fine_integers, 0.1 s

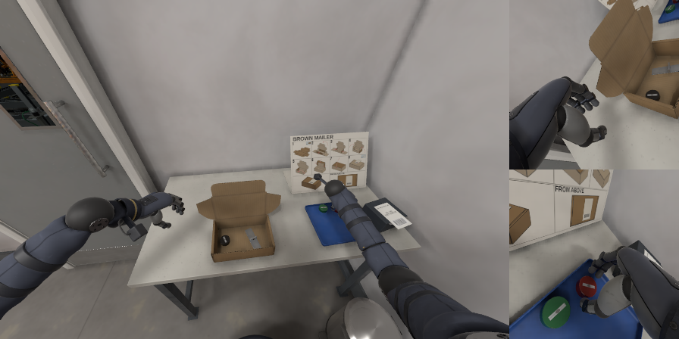R 583 -473 815, 3 -8 -100, 37 -93 8, 45, tips 16 16 125, 24 76 126, 6 76 126, -10 40 66, -22 39 60. L 492 202 985, 14 -10 -99, -80 57 -17, 36, tips 15 -21 124, 21 -72 125, 4 -72 125, -12 -73 121, -27 -75 109. Base. Camera 135 -12 1456, 76 -11 -64, -14 -99 0
58271,-47257,81508,30043,5722,175,4493,1554,1606,12452,2397,7643,12554,626,7554,12559,-1001,4038,6580,-2176,3899,5990,49212,20239,98501,-13964,27179,-2315,3578,1470,-2137,12440,2070,-7206,12514,420,-7225,12539,-1215,-7255,12124,-2728,-7509,10917,0,0,0

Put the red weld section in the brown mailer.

58295,-47250,80411,30024,5732,202,3612,1496,2012,12452,2397,7083,12554,626,6945,12560,-1001,4068,6569,-2155,3902,6001,49198,20238,98508,-13964,27179,-2317,3613,1474,-2117,12444,2072,-7187,12511,419,-7219,12488,-1217,-7259,12121,-2735,-7505,10916,0,-1,2
